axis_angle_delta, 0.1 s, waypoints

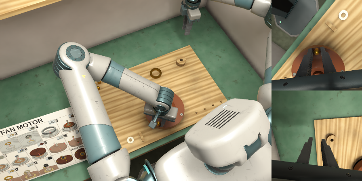R 680 -329 177, 0 0 -100, -98 22 0, 27. L 326 -5 83, 0 0 -100, 66 75 0, 25. Base. Camera 21 214 1128, 42 -16 -89, -41 -91 -3

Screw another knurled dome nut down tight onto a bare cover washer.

right position: -0.1 0.0 0.0
left position: 0.0 0.0 0.1; rotation: 0.00 0.00 -1.00 4.3; gripper: 0.0
base: 0.0 0.0 0.0
